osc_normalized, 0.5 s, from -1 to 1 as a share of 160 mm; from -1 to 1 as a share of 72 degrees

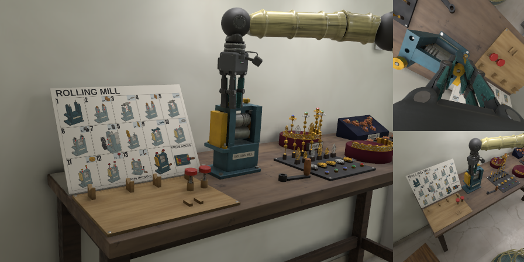R 741 -423 226, 0 0 -100, 26 97 0, 22. Base. Camera 369 740 400, 37 -90 -22, -92 -39 4

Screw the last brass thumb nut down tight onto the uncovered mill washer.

[0.000, 0.000, 0.000, 0.005, 0.000, -0.345, 0.35, 0.000, 0.000, 0.000]
